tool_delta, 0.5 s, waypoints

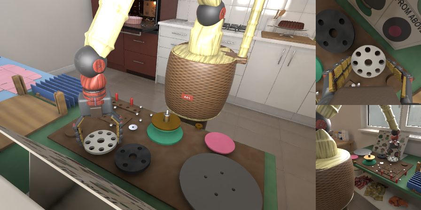R -164 446 464, 0 100 0, -96 0 -29, 111. Camera 483, 4 53 85, 100 -7 0

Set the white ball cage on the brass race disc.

R487337399500500500489
